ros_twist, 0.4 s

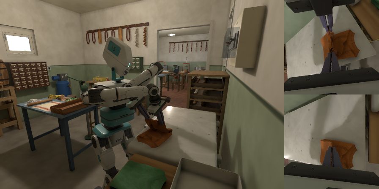R 481 57 984, -1 39 -92, 11 -91 -39, 5. L 356 44 988, 36 40 -84, 11 -91 -39, 4. Base. Camera 1017 -612 1388, -71 66 -24, 68 73 -1

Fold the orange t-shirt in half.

right_twist: {linear: {x: -0.015, y: 0.086, z: 0.001}, angular: {x: -0.01, y: 0.01, z: 0.18}}
right_gripper: {position: 0.007}
left_twist: {linear: {x: -0.012, y: 0.067, z: 0.000}, angular: {x: -0.01, y: 0.00, z: 0.17}}
left_gripper: {position: 0.006}
cmd_vel: {linear: {x: 0.000, y: 0.000}, angular: {z: -0.177}}
